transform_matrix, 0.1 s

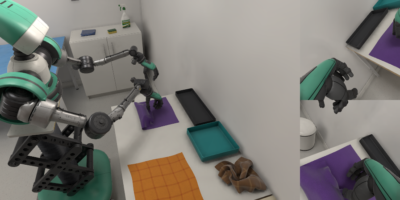R 584 20 38, -15 -7 -99, 89 42 -17, 30, tips 15 25 125, 21 70 125, 4 69 126, -12 70 122, -28 71 109. L 638 257 89, -1 0 -100, -94 34 1, 30, tips 15 -25 124, 21 -69 125, 4 -69 125, -12 -69 121, -28 -72 109. Base. Camera 403 -846 802, 15 77 -63, 97 -24 -5
right matrix: -0.426 0.891 -0.155 0.584 0.905 0.420 -0.072 0.020 0.001 -0.171 -0.985 0.038; gripper: 0.030; thumb: 0.015 0.025 0.125; index: 0.021 0.070 0.125; middle: 0.004 0.069 0.126; ring: -0.012 0.070 0.122; little: -0.028 0.071 0.109
left matrix: -0.344 -0.939 -0.005 0.638 -0.939 0.344 0.000 0.257 0.001 0.005 -1.000 0.089; gripper: 0.030; thumb: 0.015 -0.025 0.124; index: 0.021 -0.069 0.125; middle: 0.004 -0.069 0.125; ring: -0.012 -0.069 0.121; little: -0.028 -0.072 0.109
base: 0.000 0.000 0.000

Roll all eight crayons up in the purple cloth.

right matrix: -0.426 0.892 -0.153 0.584 0.905 0.420 -0.072 0.033 0.001 -0.169 -0.986 0.038
left little: -0.028 -0.071 0.109
